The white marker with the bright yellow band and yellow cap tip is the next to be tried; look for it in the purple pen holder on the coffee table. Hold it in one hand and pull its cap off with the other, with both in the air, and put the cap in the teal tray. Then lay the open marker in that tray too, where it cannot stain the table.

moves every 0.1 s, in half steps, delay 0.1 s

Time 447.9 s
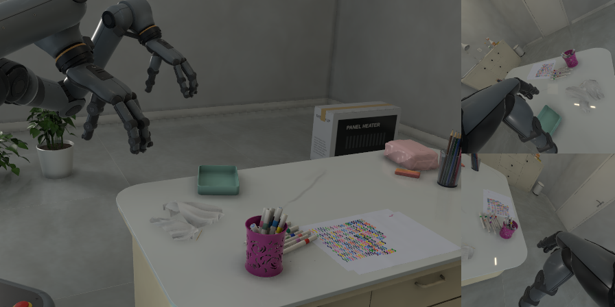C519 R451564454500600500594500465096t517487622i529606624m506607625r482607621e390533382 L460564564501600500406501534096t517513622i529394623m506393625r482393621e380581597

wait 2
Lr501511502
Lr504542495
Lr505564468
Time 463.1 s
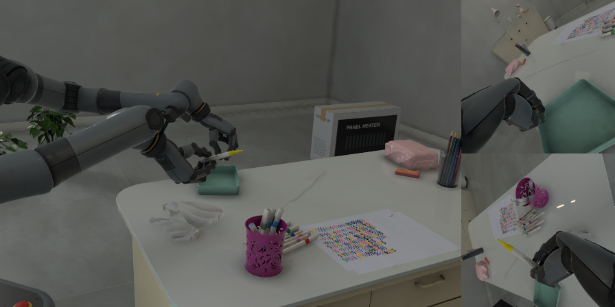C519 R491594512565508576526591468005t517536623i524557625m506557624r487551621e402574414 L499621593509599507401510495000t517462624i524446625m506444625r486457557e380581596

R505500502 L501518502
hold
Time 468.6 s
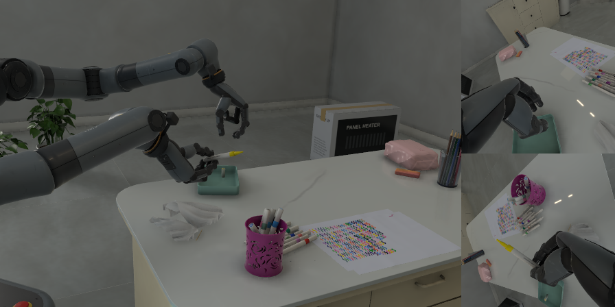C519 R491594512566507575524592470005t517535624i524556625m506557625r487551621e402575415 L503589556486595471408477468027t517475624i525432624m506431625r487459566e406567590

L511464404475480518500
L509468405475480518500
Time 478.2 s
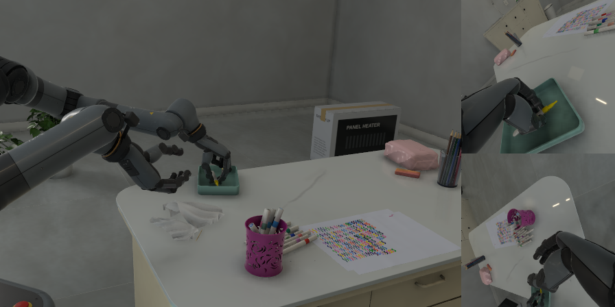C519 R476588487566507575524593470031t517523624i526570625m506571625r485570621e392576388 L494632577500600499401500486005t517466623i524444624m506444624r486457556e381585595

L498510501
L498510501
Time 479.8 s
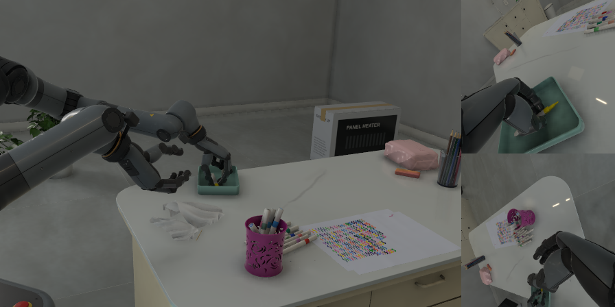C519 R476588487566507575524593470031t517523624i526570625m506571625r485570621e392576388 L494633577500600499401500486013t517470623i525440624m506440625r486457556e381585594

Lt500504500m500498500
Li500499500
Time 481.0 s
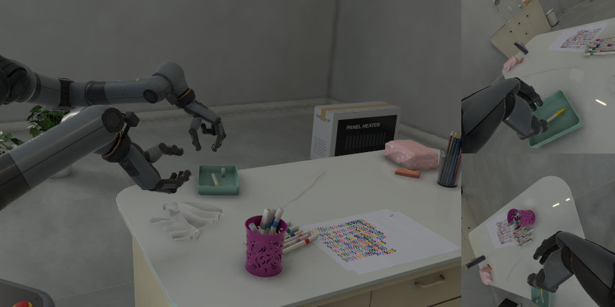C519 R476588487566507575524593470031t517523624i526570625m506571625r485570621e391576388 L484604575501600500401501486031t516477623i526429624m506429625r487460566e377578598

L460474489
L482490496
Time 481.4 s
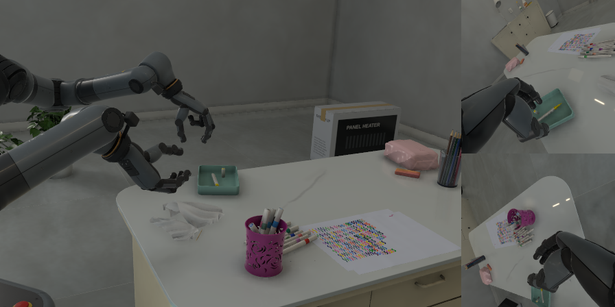C519 R476588487566507575524593470031t517523624i526570625m506571625r485570621e392576388 L477599573501600500401500486041t516482623i526424624m506424625r487460566e371579599

hold
hold
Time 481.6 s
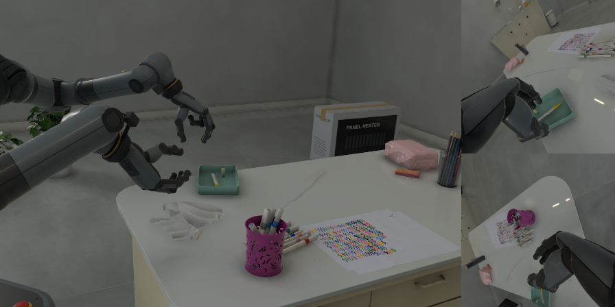C519 R476588487566507575524593470031t517523624i526570625m506571625r485570621e392576388 L477599573500600500401500486041t516482623i526424624m506424625r487460566e371579599

hold
hold
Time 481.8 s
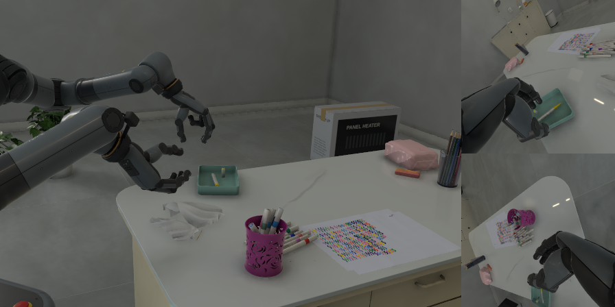C519 R476588487566507575524593470031t517523624i526570625m506571625r485570621e392576388 L477599573500600500401500486041t516482623i526424624m506424625r487460566e371579599

hold
hold
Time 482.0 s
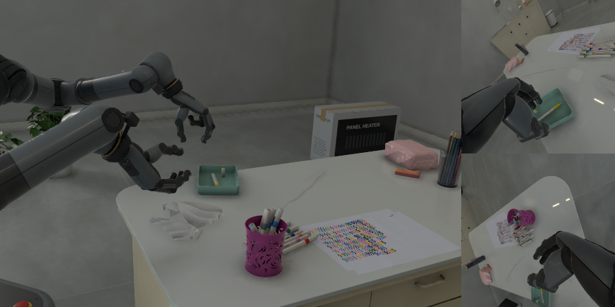C519 R476588487566507575524593470031t517523624i526570625m506571625r485570621e392576388 L477599573500600500401500486041t516482623i526424624m506424625r487460566e371579599

done
